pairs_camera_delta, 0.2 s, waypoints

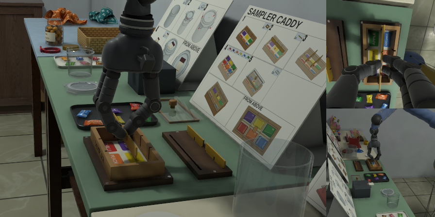R -71 33 872, -13 94 31, -94 -2 -34, 0, tips 0 -8 175, 15 12 177, -15 12 177. Camera 390, 6 -94 -32

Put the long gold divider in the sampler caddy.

position x=+1 y=+3 z=+2 rotation rx=-0.4 ry=-0.6 rz=+1.7 thumb thumb_x=+0 thumb_y=+17 thumb_z=-9 index index_x=+0 index_y=-15 index_z=-6 middle middle_x=+0 middle_y=-15 middle_z=-7
